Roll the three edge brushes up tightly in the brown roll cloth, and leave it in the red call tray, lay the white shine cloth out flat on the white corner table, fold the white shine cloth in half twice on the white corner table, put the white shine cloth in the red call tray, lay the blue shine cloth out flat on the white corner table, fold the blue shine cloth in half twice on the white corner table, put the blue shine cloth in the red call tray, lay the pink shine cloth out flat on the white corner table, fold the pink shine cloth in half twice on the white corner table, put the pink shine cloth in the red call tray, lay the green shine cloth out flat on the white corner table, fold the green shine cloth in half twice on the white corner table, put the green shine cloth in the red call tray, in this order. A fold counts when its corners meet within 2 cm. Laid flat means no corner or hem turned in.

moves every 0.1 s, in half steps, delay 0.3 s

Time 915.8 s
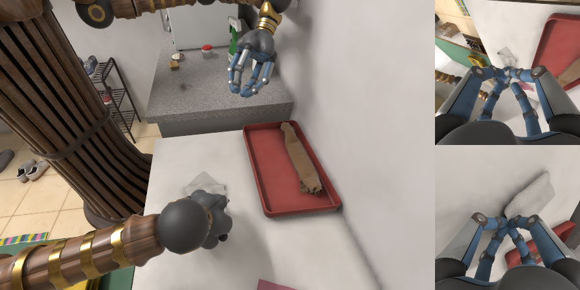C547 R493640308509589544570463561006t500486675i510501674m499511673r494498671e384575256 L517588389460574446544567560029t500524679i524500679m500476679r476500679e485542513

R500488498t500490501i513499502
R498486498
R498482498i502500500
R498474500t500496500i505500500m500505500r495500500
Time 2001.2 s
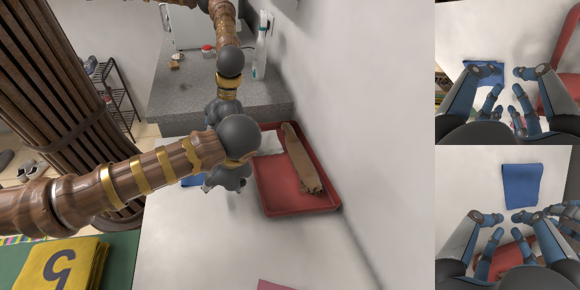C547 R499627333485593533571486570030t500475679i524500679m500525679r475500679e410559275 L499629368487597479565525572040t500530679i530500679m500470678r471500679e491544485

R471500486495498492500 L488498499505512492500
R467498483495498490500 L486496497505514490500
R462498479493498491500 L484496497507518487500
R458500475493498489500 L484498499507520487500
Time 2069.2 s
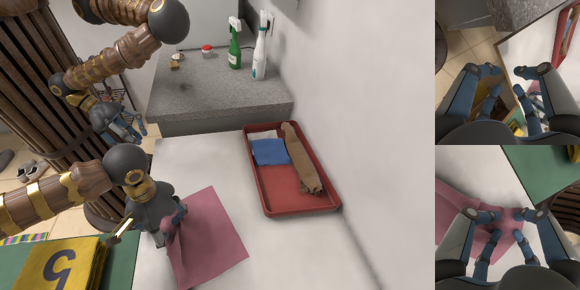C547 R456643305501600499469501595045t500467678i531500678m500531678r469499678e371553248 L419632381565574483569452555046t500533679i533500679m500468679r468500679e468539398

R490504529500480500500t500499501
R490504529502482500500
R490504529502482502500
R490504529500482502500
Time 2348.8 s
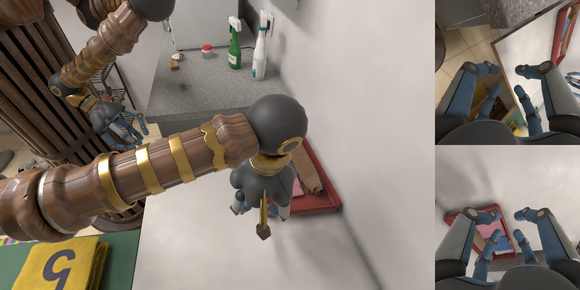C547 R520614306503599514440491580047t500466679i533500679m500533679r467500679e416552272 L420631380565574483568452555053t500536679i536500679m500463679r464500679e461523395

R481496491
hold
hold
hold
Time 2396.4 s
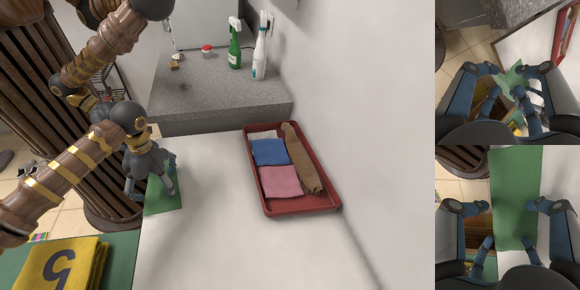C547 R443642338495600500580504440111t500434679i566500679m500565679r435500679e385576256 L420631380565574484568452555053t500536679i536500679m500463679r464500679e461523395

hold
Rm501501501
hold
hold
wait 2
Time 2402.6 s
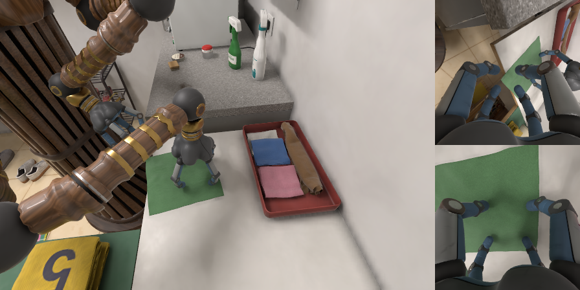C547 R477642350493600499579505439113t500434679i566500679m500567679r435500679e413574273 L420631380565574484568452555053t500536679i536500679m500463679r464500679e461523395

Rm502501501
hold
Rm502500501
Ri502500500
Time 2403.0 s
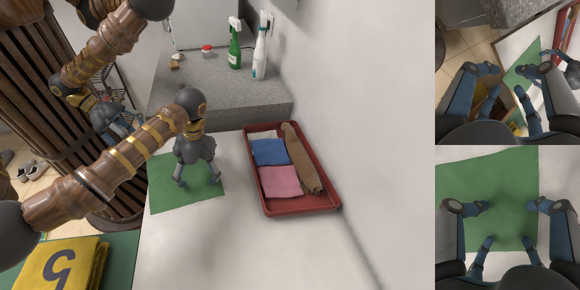C547 R478642350493600499579505439113t500434679i566500679m500567679r435500679e413574273 L420631380565574484568452555053t500536679i536500679m500463679r464500679e461523395

R500500504
R500494504m503500501
R498488504i501500500
R498482502i499500500m500499500
R498478502m498499499
R498478502t500503500i497500500m498496499r503500500
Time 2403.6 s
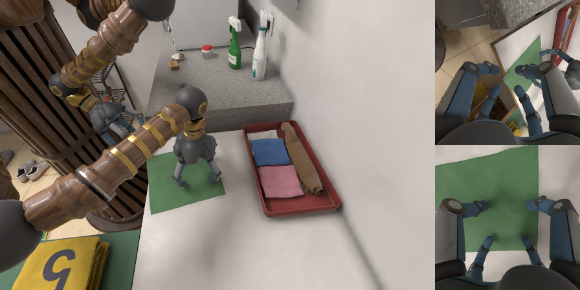C547 R478641350492600499579506439113t500434679i568500679m502567680r435500679e414573273 L421631380565574484568452555053t500536679i536500679m500463679r464500679e461523395

R496480502500500500500t500505500i495500500m499494499r505500500e502488498
R494482504500500496500t500505500i495500500e498488494
R492482505502500494500i495500500r504500500
R490482505502498494500t500503500i496500500m500496500r504500500
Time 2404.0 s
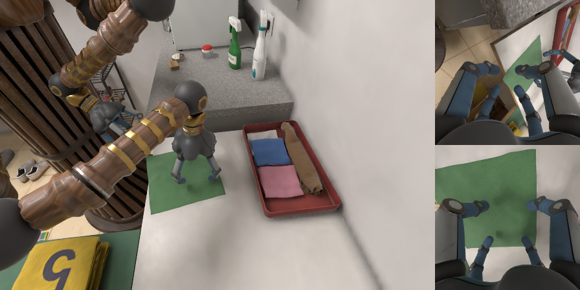C547 R477637350492600500579506439107t500437679i565500679m500563679r437500679e414571273 L420631380565574484568452555053t500536679i536500679m500463679r464500679e461523395

R492484505500498494500t500507498i490500498m500490498r510500498
R494488504500500494500t500501500i499500500m499500500r500501500
hold
R496498502m500505501r495500501
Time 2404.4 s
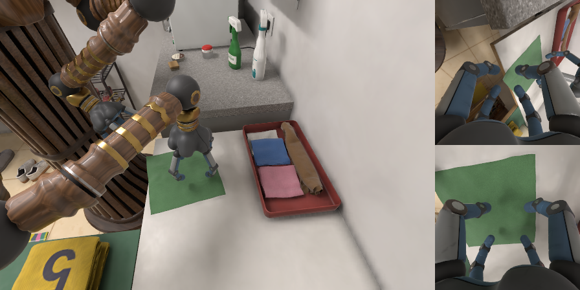C547 R476633351497600500580502440096t500442679i559500679m500557678r443500678e412570271 L420631380565574484568452555053t500536679i536500679m500463679r464500679e461523395

Rt500498500
Rt500499500
hold
hold
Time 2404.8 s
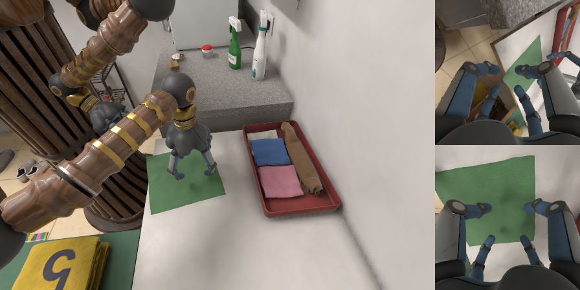C547 R476632351498600500580502440100t500440679i560500679m500559679r440500679e412570270 L420631380565574484568452555053t500536679i536500679m500463679r464500679e461523395

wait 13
R494500502500494500500t500498500i502500500m500502500r498500500
R490502501500488500500
R486502501500484498500
R482504501500482498500
R478504502500480500500
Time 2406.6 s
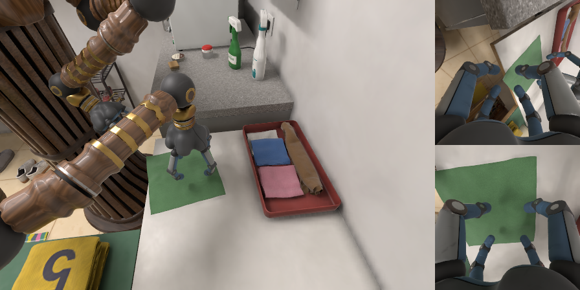C547 R475633351498600500582502443102t500439679i561500679m500561679r439500679e411570270 L420631380565574484568452555053t500536679i536500679m500463679r464500679e461523395

R480506500500478500500
R480506500500478498500e487498491
R480506500500482498500e489496493
R482506501500486500500
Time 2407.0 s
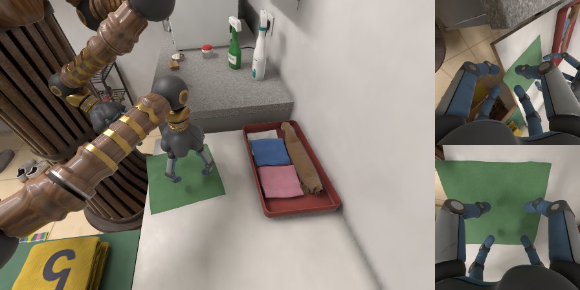C547 R471634350499600500590501457103t500439679i561500679m500561678r439500679e408570268 L420631380565574484568452555053t500536679i536500679m500463679r464500679e461523395

R486508501500492500500
R490510501500496500500
R490512501
R490512503
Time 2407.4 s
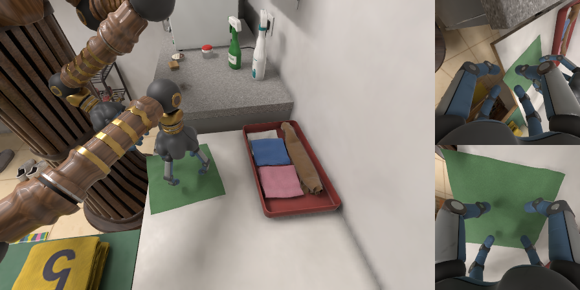C547 R467636350500600500594500467103t500439679i561500679m500561678r439500679e406570266 L420631380565574484568452555053t500536679i536500679m500463679r464500679e461523395

R492512503
R494514502
R494514502
R496512502
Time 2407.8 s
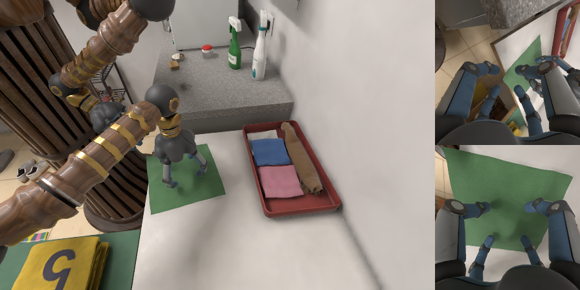C547 R465639350500600500595500468103t500439679i561500679m500561678r439500679e404572266 L420631380565574484568452555053t500536679i536500679m500463679r464500679e461523395

R496508500
R498506500
R498504502
R498502502
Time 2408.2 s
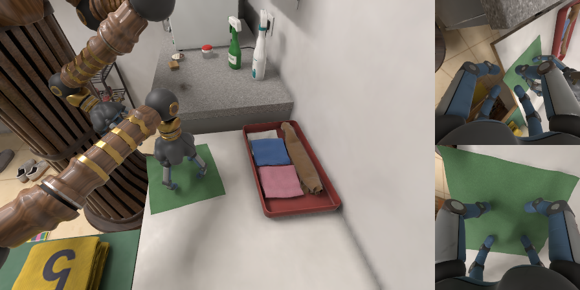C547 R465642350500600500595500468103t500439679i561500679m500561678r439500679e404574266 L420631380565574484568452555053t500536679i536500679m500463679r464500679e461523395

R498502502
hold
R500502502
Rm500501501
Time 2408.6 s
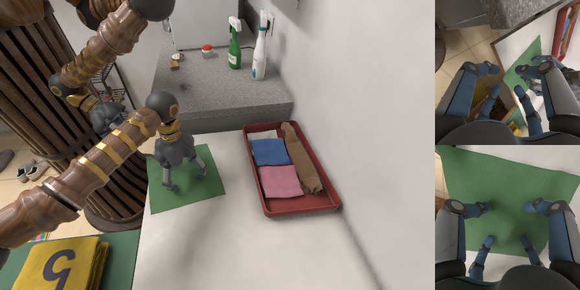C547 R465643350500600500595500468103t500439679i561500679m500561678r439500679e403575266 L420631380565574484568452555053t500536679i536500679m500463679r464500679e461523395

R500502504500502500500
R500502506500504500500
R500502506500504500500r499501501
R501502508500504502500m500502501
R501502508500506502500
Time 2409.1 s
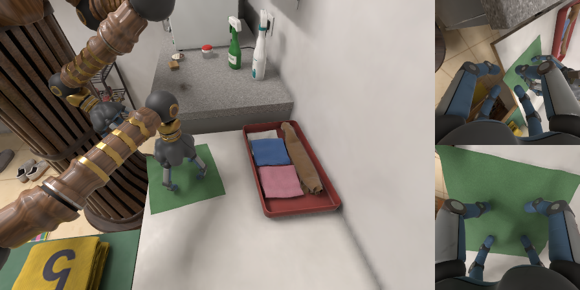C547 R465643350500600500594500467103t500438679i561500679m500561679r439500679e404575266 L420631380565574484568452555053t500536679i536500679m500463679r464500679e461523395

R501502510500506500500r501500500
R501502510500506500500
R503502510502506500500m501502500r502499499
R503502510502504502500e504498502
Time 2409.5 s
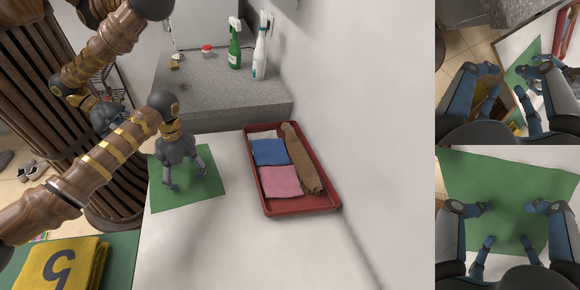C547 R465643351500600500593500463103t500438679i561500679m499561679r437501679e405575267 L420631380565574484568452555053t500536679i536500679m500463679r464500679e461523395

R501502508500504502500m502502500e506498504
R501502508500506502500m502502501e504504504
R501502510500506500500m502502501r499500500
R501502510500506500500i501500500
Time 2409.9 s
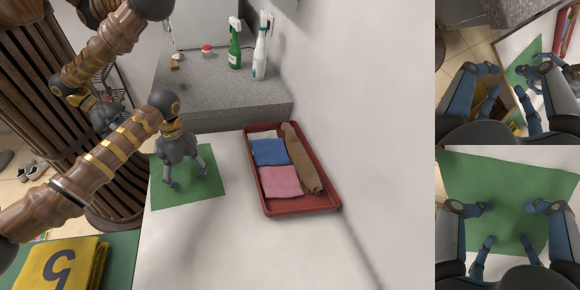C547 R466643352500600500591500459104t500438679i561500679m499562679r439500679e406575268 L420631380565574484568452555053t500536679i536500679m500463679r464500679e461523395

R501502510500506502500
R503502508500506502500
R503502508502504502500
R501502508502504502500m502500500
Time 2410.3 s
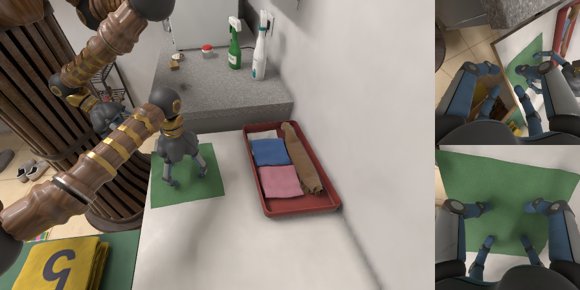C547 R466643353501600499589499455105t500438679i561500679m500563679r438500678e407575269 L420631380565574484568452555053t500536679i536500679m500463679r464500679e461523395

hold
R498502506
R498502506500500502500
hold
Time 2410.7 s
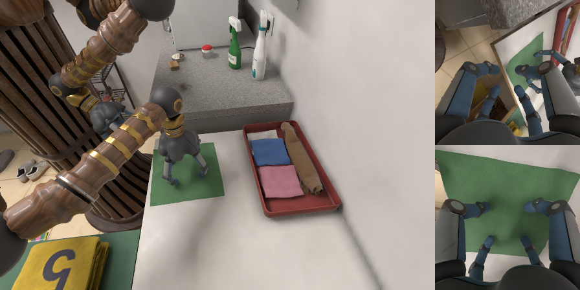C547 R467643354501600500587499451105t500438679i561500679m500563679r438500678e408576269 L420631380565574484568452555053t500536679i536500679m500463679r464500679e461523395

R500496504
R500490502
R498482502m499499500
R498474502
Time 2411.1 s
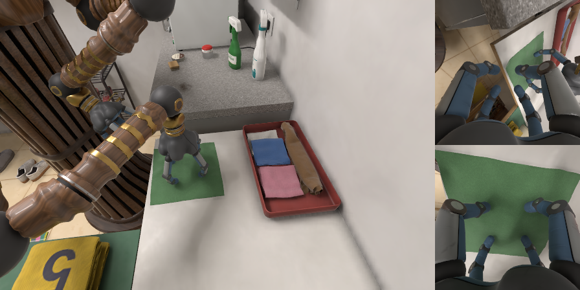C547 R467643355500600500587499451105t500438679i561500679m501563679r438500678e408576270 L420631380565574484568452555053t500536679i536500679m500463679r464500679e461523395

R498470502
R498470502
R498476502
R500482502
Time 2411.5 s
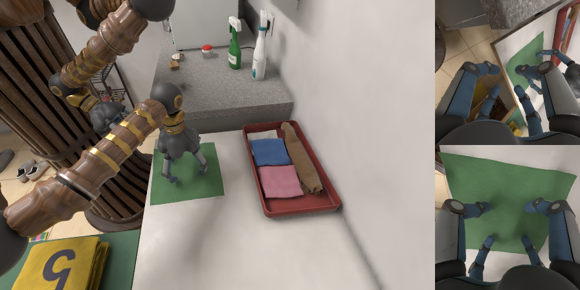C547 R467639355500600500587500451104t500438679i561500679m501562679r438500678e409574270 L420631380565574484568452555053t500536679i536500679m500463679r464500679e461523395

R500490504
hold
hold
hold
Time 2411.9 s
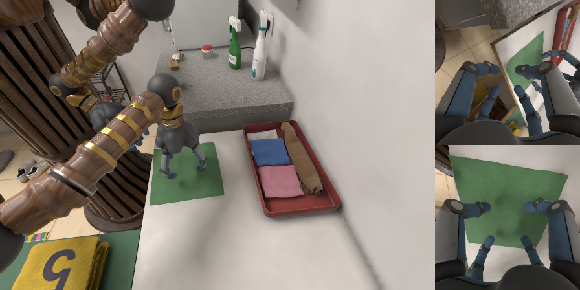C547 R467634355500600500587500451104t500438679i561500679m500562679r438500678e409572269 L420631380565574484568452555053t500536679i536500679m500463679r464500679e461523395

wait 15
R496504500500498500500e498498498
R494510500500496500500e496498496
R492516501500494498500
R492520501500494498500
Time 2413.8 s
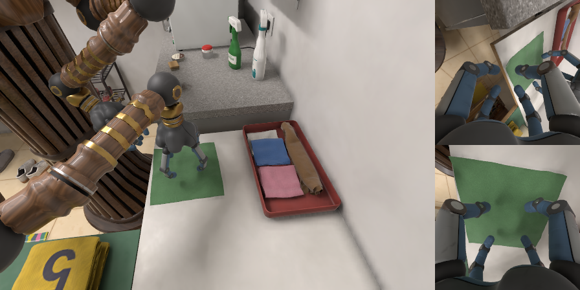C547 R467635355500600500588500452104t500438679i561500679m500562679r438500678e409572269 L420631380565574484568452555053t500536679i536500679m500463679r464500679e461523395

R492520499500494500500
R492520499500492500500
R492518501500494500500
R494512502
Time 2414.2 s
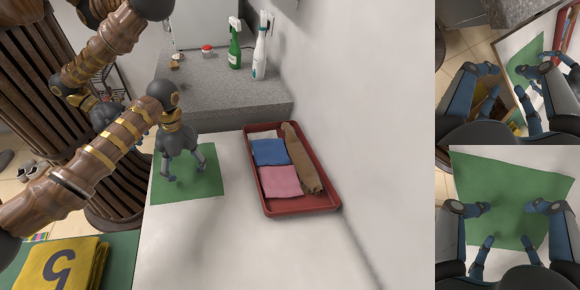C547 R465639354500600500590500456104t500438679i561500679m500562679r438500678e407574268 L420631380565574484568452555053t500536679i536500679m500463679r464500679e461523395

R498508502500498500500
R498506502
R498504502
R498502502
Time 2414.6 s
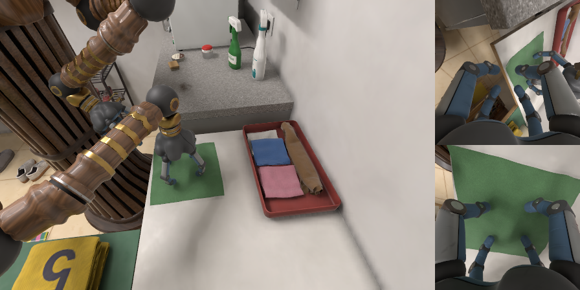C547 R464642354500600500591500459104t500438679i561500679m500562679r438500678e406576268 L420631380565574484568452555053t500536679i536500679m500463679r464500679e461523395

R498502502
R498504502
Rm499500500
R496502502500502500500r500500501
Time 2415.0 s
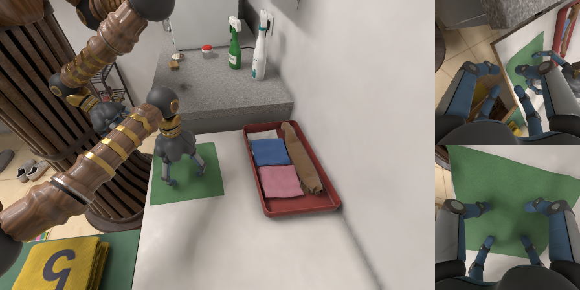C547 R464643354501600500591500459104t500438679i561500679m501562679r438500678e406576268 L420631380565574484568452555053t500536679i536500679m500463679r464500679e461523395

R494502502
R490502503500502500500
R488502503500504500500
R488504503
R488504503502504500500m500499500
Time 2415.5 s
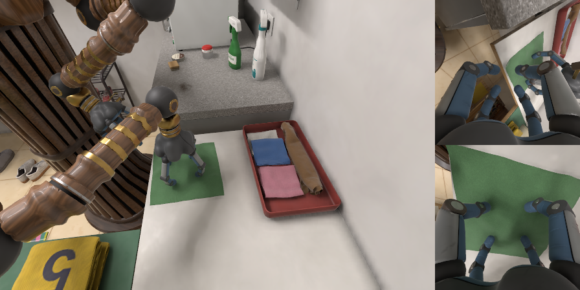C547 R464643354501600500591499458104t500439679i562500679m500562679r439501679e406576268 L420631380565574484568452555053t500536679i536500679m500463679r464500679e461523395

R488502503502504500500
R490502503500504500500r498498501
R490504503500504500500
R488502503502504500500
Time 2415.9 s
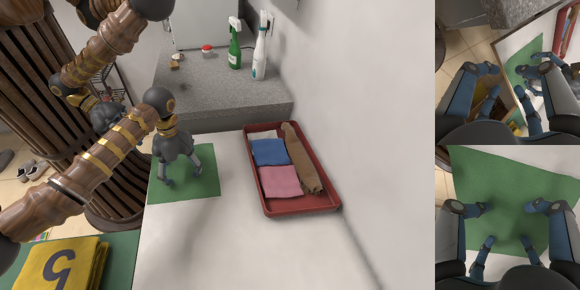C547 R461643354500600500590500456104t500439679i562500679m500562679r439501679e405577268 L420631380565574484568452555053t500536679i536500679m500463679r464500679e461523395

R486502503502504500500m500500501r498498501
R488504505502504500500
R490504505r497498500
R492504503500502500500
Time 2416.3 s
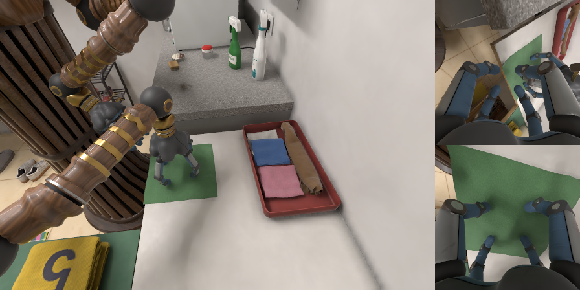C547 R459643354500600500588500453104t500439679i562500679m500562679r439500679e404577267 L420631380565574484568452555053t500536679i536500679m500463679r464500679e461523395

R494504502m500498500
R494504502502502502500m499498500
hold
hold
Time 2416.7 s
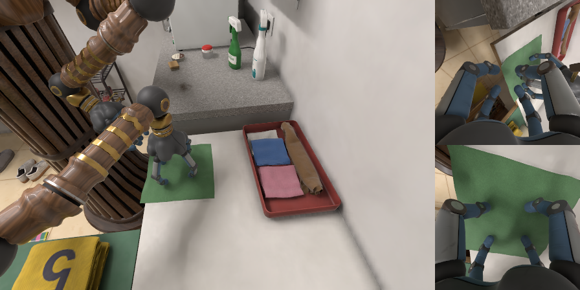C547 R458643354501600499588499452104t500439679i562500679m500563679r437499679e403578267 L420631380565574484568452555053t500536679i536500679m500463679r464500679e461523395

R498502502r500500501
R498498502e500496498
R498494502e500494498
R498486502e500492498
R498478502m500500499r501501499
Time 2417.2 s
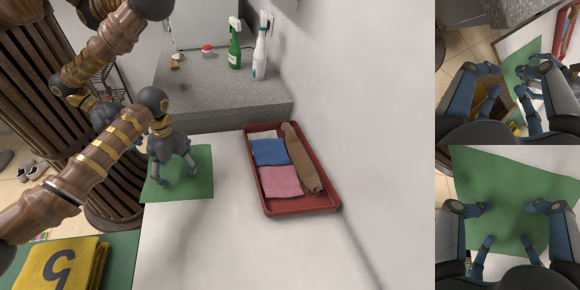C547 R458643354500600500587500451103t500439679i562500679m500562679r437499679e403577267 L420631380565574484568452555053t500536679i536500679m500463679r464500679e461523395

R498476502
R498476502m500501500
R500480502
R500484502
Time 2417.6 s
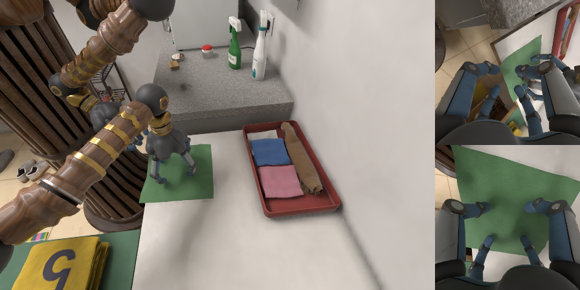C547 R458640354500600500587500451102t500439679i562500679m500561679r438500679e404575266 L420631380565574484568452555053t500536679i536500679m500463679r464500679e461523395

hold
hold
hold
hold
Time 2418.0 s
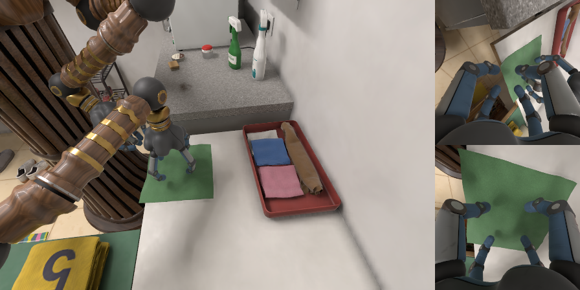C547 R458636354500600500587500451104t500438679i562500679m500562679r438500679e404574266 L420631380565574484568452555053t500536679i536500679m500463679r464500679e461523395

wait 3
R498504502500496500500
R498508502500492500500
R496512502500488498500
R496514502498486498500
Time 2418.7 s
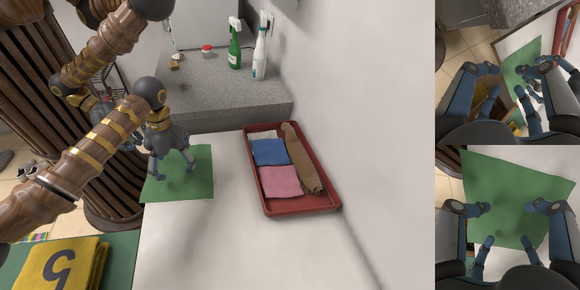C547 R458636354500600500588500452104t500438679i562500679m500562679r438500679e404574266 L420631380565574484568452555053t500536679i536500679m500463679r464500679e461523395

R496514502498486500500
R496514502500486500500
R496514502500490500500
R496510502500492500500
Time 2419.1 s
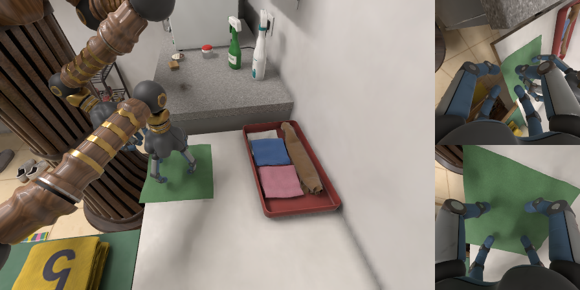C547 R457640354500600500592500461104t500438679i562500679m500562679r438500679e404575266 L420631380565574484568452555053t500536679i536500679m500463679r464500679e461523395

R498508504
R500506502
R500504502
R498502502
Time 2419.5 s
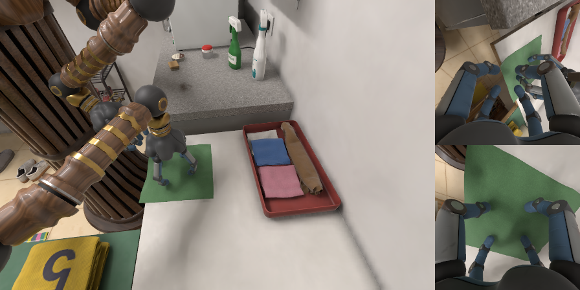C547 R457642354500600500595500467104t500438679i562500679m500562679r438500679e403576266 L420631380565574484568452555053t500536679i536500679m500463679r464500679e461523395

hold
R498504502
Rm501500500r500500501
R498504504500498500500
hold
R498504504500496500500
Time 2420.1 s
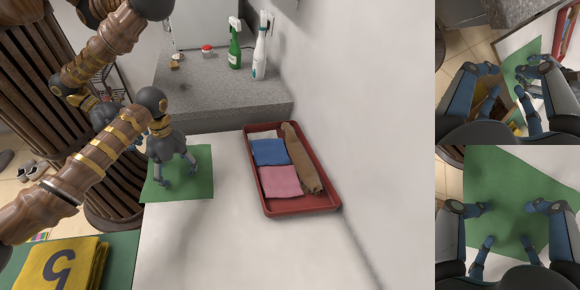C547 R457643354500600500594500467104t500439679i562500679m500562679r438500678e403576266 L420631380565574484568452555053t500536679i536500679m500463679r464500679e461523395

R496504504
R496504504502496500500i501499501
R498504504502496500500
R498504504500496500500
